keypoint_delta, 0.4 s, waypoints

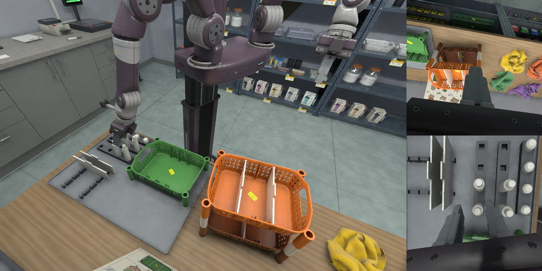R -315 529 532, -39 92 8, 23 1 97, 38. L 391 252 559, -17 93 -32, 89 0 -45, 0. Base. Camera 680, 3 68 73, 100 -5 0

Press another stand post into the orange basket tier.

R499513502497498502498498502 L501500500 B500500500
